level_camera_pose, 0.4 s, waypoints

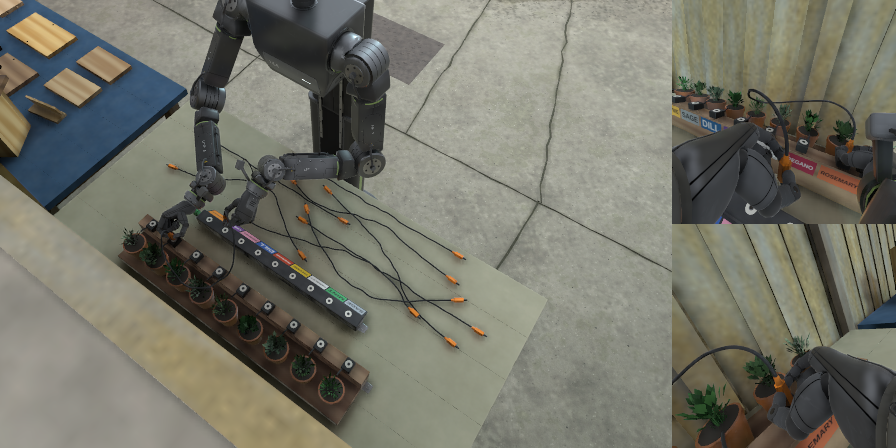R -463 1198 641, -3 39 -92, -100 -9 -1, 1, tips 17 30 90, 15 49 92, 5 38 53, -9 36 47, -18 35 43. L -317 1182 695, -78 61 -12, -9 8 99, 2, tips 16 -28 91, 17 -49 91, 5 -38 53, -9 -36 47, -18 -35 43. Base. Camera 1314, 0 87 50, 100 0 0
R384800410497539408400491499001t500500500i500500500m500500500r500500500l500500500 L421796424422561488491508599002t500500500i500500500m500500500r500500500l500500500 B500500500

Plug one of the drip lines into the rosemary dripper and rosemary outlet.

R384804410493542409401484500000t501521486i505479484 L421796424422561488491508599000t501488494i500509495r500500499
